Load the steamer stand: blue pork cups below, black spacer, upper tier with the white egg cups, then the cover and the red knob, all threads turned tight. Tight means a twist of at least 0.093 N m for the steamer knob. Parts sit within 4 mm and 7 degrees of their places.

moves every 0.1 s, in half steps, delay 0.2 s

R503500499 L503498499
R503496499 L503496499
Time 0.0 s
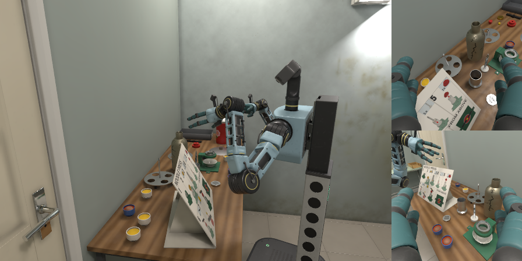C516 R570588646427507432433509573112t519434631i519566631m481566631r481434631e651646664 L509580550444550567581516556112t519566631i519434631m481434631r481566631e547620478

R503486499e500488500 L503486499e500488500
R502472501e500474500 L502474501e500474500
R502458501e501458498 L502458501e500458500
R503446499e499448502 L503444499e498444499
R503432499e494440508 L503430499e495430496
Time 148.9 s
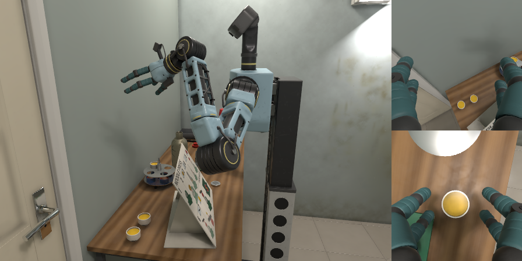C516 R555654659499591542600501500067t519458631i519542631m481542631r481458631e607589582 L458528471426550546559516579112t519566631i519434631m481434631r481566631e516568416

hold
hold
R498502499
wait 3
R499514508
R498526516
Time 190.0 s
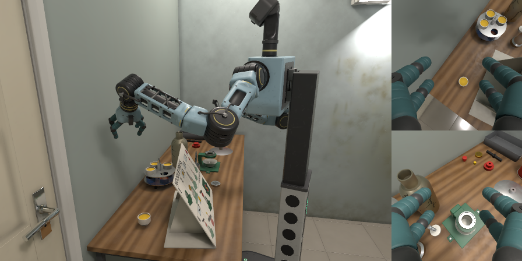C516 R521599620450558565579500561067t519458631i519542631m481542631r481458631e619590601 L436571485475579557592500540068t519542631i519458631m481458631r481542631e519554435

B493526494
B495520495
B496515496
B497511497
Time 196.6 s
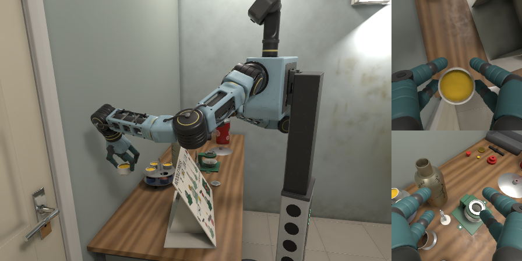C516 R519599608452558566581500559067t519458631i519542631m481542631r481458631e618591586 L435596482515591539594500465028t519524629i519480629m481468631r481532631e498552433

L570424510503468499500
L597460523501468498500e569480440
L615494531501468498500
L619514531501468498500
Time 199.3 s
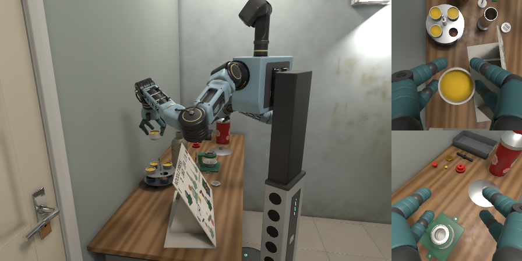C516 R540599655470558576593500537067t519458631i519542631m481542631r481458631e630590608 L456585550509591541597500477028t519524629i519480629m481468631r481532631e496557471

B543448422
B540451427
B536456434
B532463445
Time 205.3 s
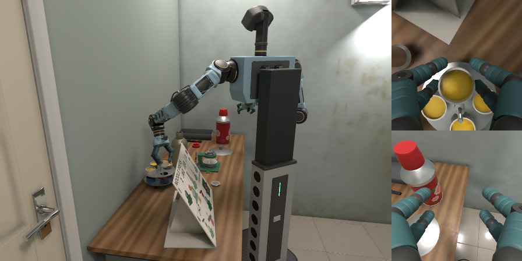C516 R589599708499558582600500501067t519458631i519542631m481542631r481458631e656590632 L460637572520591463412500452028t519524629i519480629m481468631r481532631e491552538

hold
L503514499
L503530499
L503540499
L503540499
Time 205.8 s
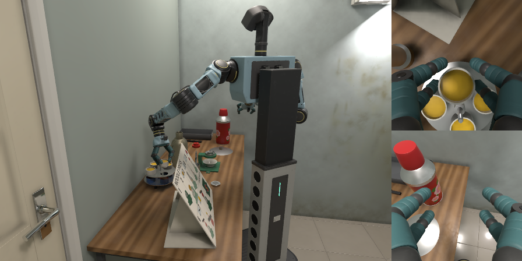C516 R589599708499558582600500501067t519458631i519542631m481542631r481458631e656590632 L460639572520591463412500452028t519524629i519480629m481468631r481532631e490552539

L503534499
L503526499502502501500
L503516499
hold
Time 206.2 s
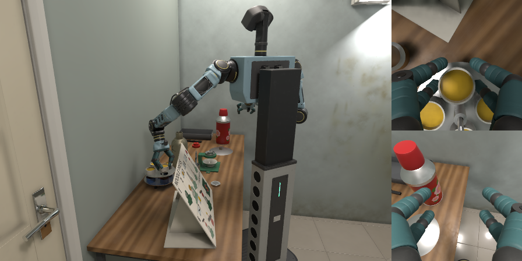C516 R589599708499558582600500501067t519458631i519542631m481542631r481458631e656590632 L460645572520591463412500452028t519524629i519480629m481468631r481532631e490555541

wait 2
L502498501
hold
L502500501
L504504500
L504508500
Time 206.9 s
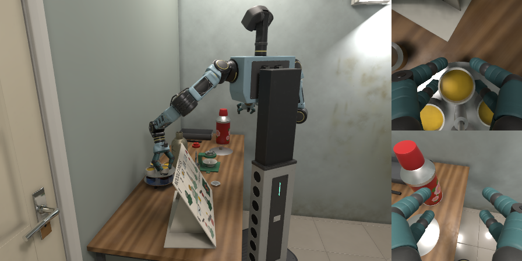C516 R589599708499558582600500501067t519458631i519542631m481542631r481458631e656590632 L460646572520591463412500453028t519524629i519480629m481468631r481532631e490555541

L504510500
L502508501
hold
hold
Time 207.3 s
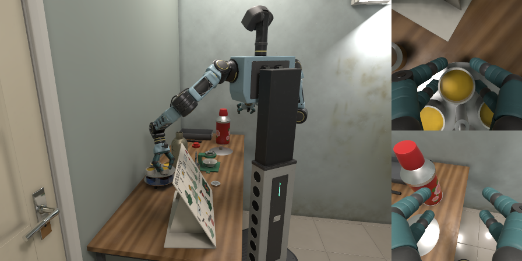C516 R589599708499558582600500501067t519458631i519542631m481542631r481458631e656590632 L461648572520591463412500453028t519524629i519480629m481468631r481532631e490556542

hold
L503502499
L501506498
hold
hold
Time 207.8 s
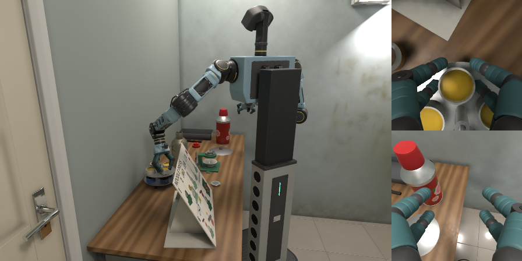C516 R589599708499558582600500501067t519458631i519542631m481542631r481458631e656590632 L461648572520591463412500453028t519524629i519480629m481468631r481532631e490556542

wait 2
L503500499
L503502499m500512498
Lt500504501i500495501m500507499r500493499
Lt500512502i500485502m500497500r500503500
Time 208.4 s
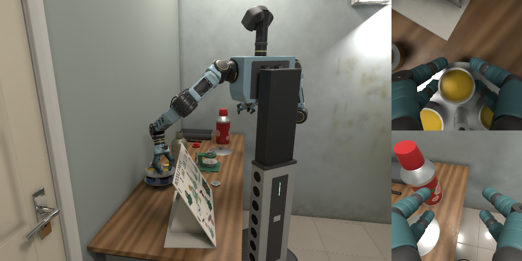C516 R589599708499558582600500501067t519458631i519542631m481542631r481458631e656590632 L461649572520591463412500453028t519524629i519480629m481468631r481532631e490557542

L502500501t500516502i500479502m500491500r500509500
Lt500513501i500482501m500490500r500510500
hold
Lm500496500r500504500
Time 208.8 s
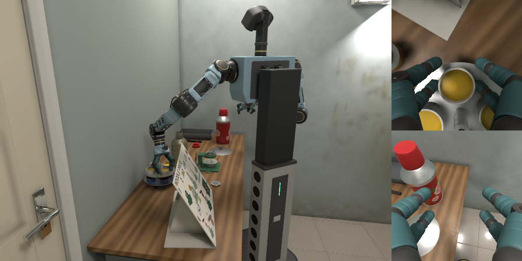C516 R589599708499558582600500501067t519458631i519542631m481542631r481458631e656590632 L461649572520591463412500453055t519537631i519466631m481464631r481537631e490557543

hold
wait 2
R492518499494494500500t500512500i500488500m500488500r500512500 L502472501
R478538495485488500500 L504442502500498500500
R461562495473482497500t500507500i500489500m500489500r500511500 L502404510502492501500
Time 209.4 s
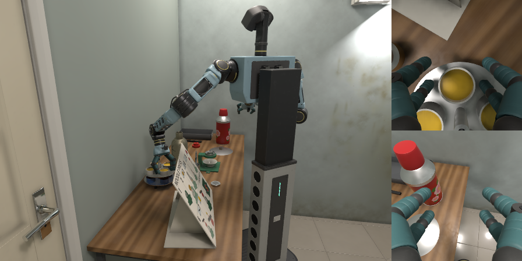C516 R589599708499558582600500501067t519459631i519542631m481542631r481458631e656590632 L461649572520591463412500453067t519541631i519458631m481458631r481542631e490557542

R449578492465476496500t500503500r500505499 L504382521502486501500
R443588491460472496500t500502500r500503500e468508524 L504374536503474503500
R439594490458470496500t500504500i500495499m500495499r500505499e468506530 L507378551505464504500
R437596489459470494500t500500501i500499500m500499500r500500501e461506536 L509394562507456505500
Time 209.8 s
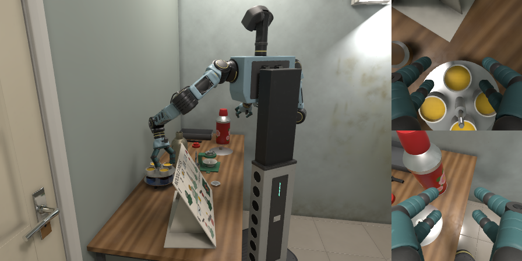C516 R582609707493569572599499511045t519469631i519530631m481530631r481470631e652591634 L461635574521591465414500449067t519541631i519458631m481458631r481542631e491551538

R436598488458470491500t500501500r500500501e454506537 L511412567507452505500
R435598490459470489500r500499500 L512432570507450505500
R435596490459468489500 L514444571507450505500
R435596490460468487500 L516454572506450507500
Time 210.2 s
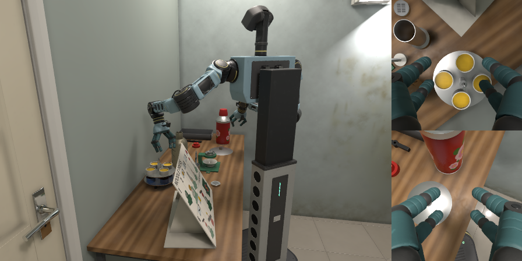C516 R572625705486583553596499527041t519471631i519528631m481528631r481471631e645592640 L462618583525593474428499430067t519541631i519458631m481458631r481542631e492552537

R436596488460468486500 L518460570504450506500
R437596489461470484500t500499500 L523466570504450506500e484504517
R439592490464472483500 L525468569504450506500e480496516
R447578491469476485500 L528470568503450503500e481496514
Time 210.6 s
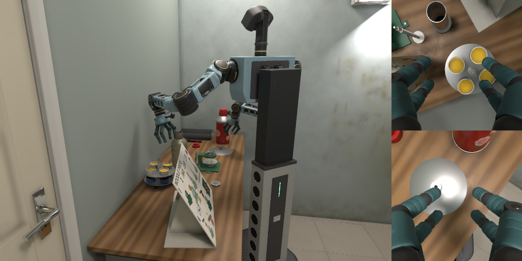C516 R561641703486594531590499543041t519472631i519529631m481529631r481471631e633592647 L464611595527595484450499413067t519541631i519458631m481458631r481542631e490555540

R457562493477480488500 L532472568503450503500
R474538494486486492500 L538472566502450501500e486504518
R489518495493492497500 L545472564503450499500e481490514
L548470561502448496500e481488514
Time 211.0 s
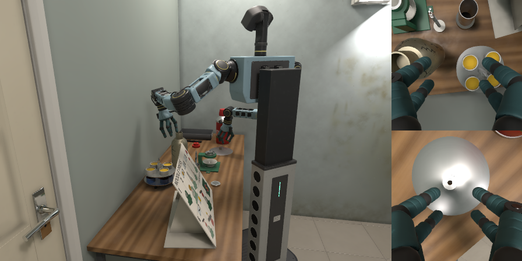C516 R552654701492599514584500554042t519471631i519529631m481529631r481471631e621588654 L468607607528596492476499403067t519541631i519458631m481458631r481542631e488555543

L551470560500450494500
L551470558502450490500
L549470555504452486500
L546470552504452484500
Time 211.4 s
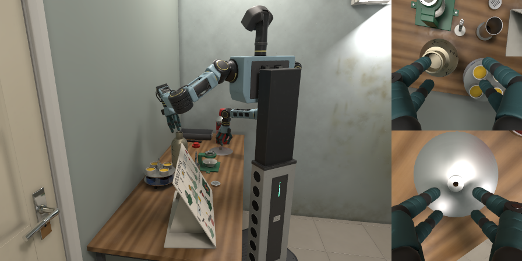C516 R552655701492599512583500556042t519471631i519529631m481529631r481471631e620587655 L475602617530595500504499400067t519541631i519458631m481458631r481542631e485553545

L543470548505452483500
L537472546506452481500
L529474545509454480500
L521476543511454479500
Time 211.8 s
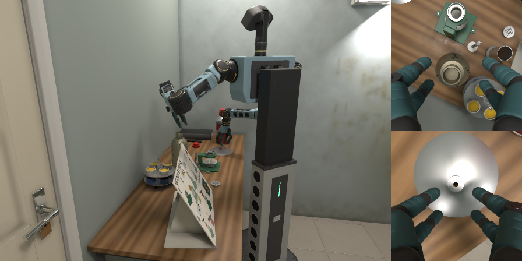C516 R551655701492599512583500556042t519471631i519529631m481529631r481471631e620587655 L483597626536593511531499405067t519541631i519458631m481458631r481542631e485556547

L514476545513456479500
L509476545514454482500
L507476546514454482500
L502476546516454483500
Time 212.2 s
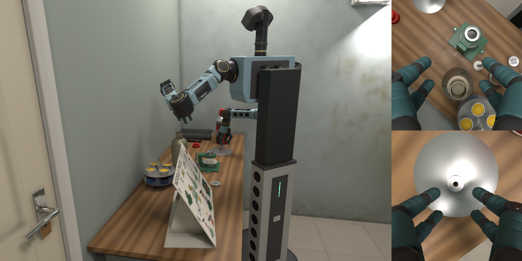C516 R552655701492599512583500556042t519471631i519529631m481529631r481471631e620587655 L486594632541588524551499414067t519541631i519458631m481458631r481542631e487559548

L499476549518456484500e516522502
L493476553517456485500e516522504
L492478555518454488500e515522506
L489478558518454488500e517524511
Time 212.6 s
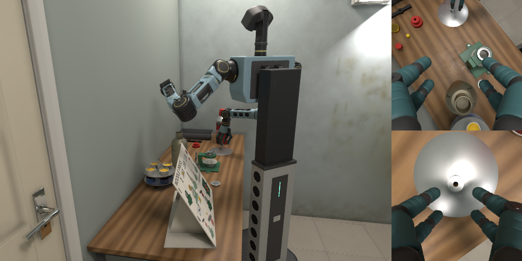C516 R552655701492599512583500556042t519471631i519529631m481529631r481471631e620588655 L486590642541580543573500432067t519541631i519458631m481458631r481542631e490564549

L489478563520454489500
L485476567519454491500
L483476571520454493500
L482476575519452495500
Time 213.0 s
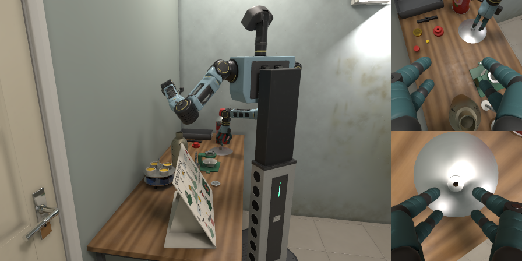C516 R552655701492599512583500556042t519471631i519529631m481529631r481471631e620587655 L483586652533573560588499452067t519541631i519458631m481458631r481542631e492568551

L479476580519452495500
L478476584519454497500
L478476584518456499500
L481480577515462500500
